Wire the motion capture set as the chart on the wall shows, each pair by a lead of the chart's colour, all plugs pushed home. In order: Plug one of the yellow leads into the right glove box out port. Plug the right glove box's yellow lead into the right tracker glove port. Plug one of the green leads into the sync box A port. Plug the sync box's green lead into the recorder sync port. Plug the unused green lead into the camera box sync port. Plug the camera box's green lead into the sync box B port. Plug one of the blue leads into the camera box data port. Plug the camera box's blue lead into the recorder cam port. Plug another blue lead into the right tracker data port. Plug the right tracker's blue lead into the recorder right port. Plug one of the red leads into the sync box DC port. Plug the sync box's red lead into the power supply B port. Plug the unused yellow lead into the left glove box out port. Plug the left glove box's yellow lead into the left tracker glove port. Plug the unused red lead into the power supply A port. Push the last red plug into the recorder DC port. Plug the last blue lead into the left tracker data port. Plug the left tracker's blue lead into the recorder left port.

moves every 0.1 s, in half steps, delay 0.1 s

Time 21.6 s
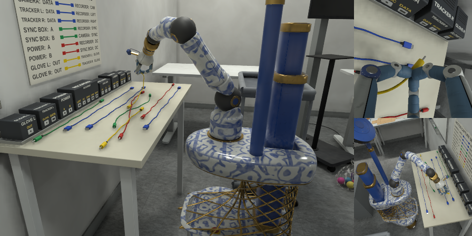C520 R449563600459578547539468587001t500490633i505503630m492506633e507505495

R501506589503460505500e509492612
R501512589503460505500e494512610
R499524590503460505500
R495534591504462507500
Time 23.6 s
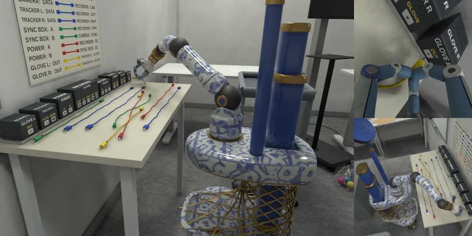C520 R437581642434573514483466593001t500490633i505503630m492506633e504526556

R487502505
R489504504
R489504506
R491502505
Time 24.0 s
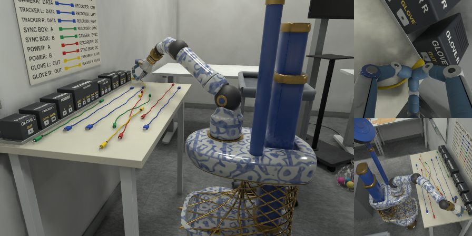C520 R434582644434573515483466593001t500490633i505503630m492506633e503529558

R495500503
hold
Ri495498497m509494493
R497500499t500507495i495497496m509493492
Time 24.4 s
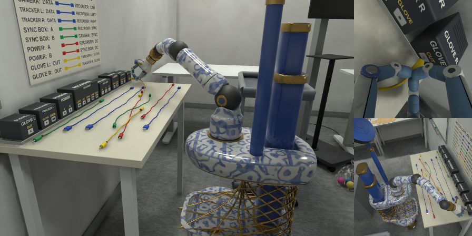C520 R434582644433573515483466593001t500490633i505503630m492506633e503530558

Ri494497496m510493492
hold
R495500498501500502500
R490502499
R486500499500498504500
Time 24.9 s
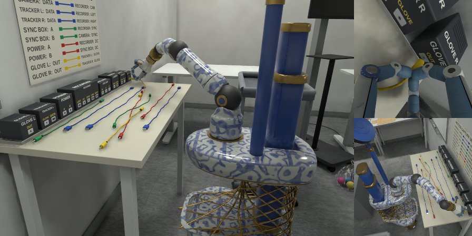C520 R433582644433573515484466593001t500490633i505503630m492506633e503530558

R485500501
R485500501
R482502501501500502500
R480500502
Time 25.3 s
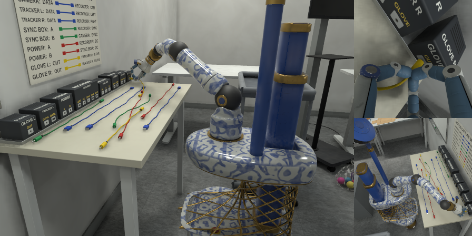C520 R432582644432572514483466592001t500490633i505502630m492505633e503531559

R482500501
hold
hold
R492500498e492506498
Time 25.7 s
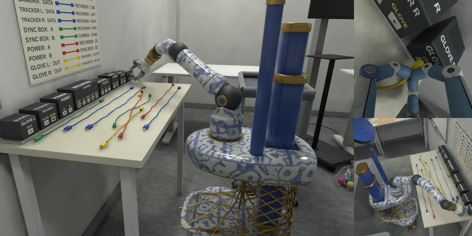C520 R431582644432572515484465592001t500489633i505502629m491505633e503532559

R496500497
R503500496
R507500496
hold
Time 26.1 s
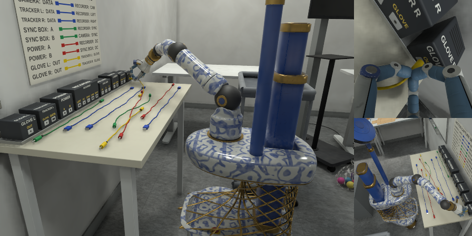C520 R431582644431571515484465592001t500490633i505503630m492506633e502531559

Ri495497497m509493493
Rt500508495i494497496m510493492
hold
hold
Rt500504496i497498497m506494493
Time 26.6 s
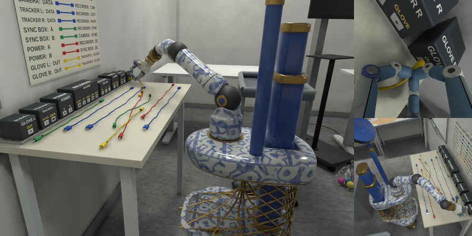C520 R431582644431571515484465592001t500491633i505503630m492506634e502531558

Rt500498498i504502500m500498497
Rt500494500i508504502m495501499
Rt500494500m494502499
Rt500495501m494502500
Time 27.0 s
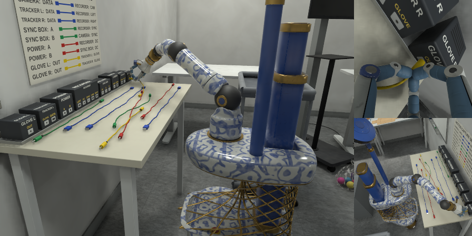C520 R432582644431571515484465592007t500488632i509505631m490506632e502531558

Ri503502501m497501500
hold
hold
R502496499
